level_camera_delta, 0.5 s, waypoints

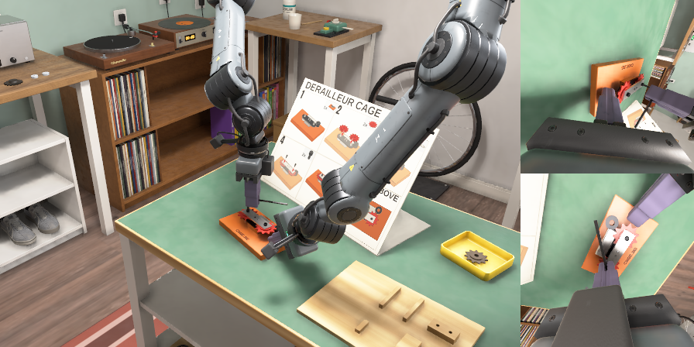R -15 618 984, 0 100 0, -26 0 -97, 3. L 38 666 900, -38 66 65, -34 -75 57, 0. Base. Camera 1539, 0 49 87, 100 0 0

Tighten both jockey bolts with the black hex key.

R505481493500447500497 L500503500499500500501 B500500500
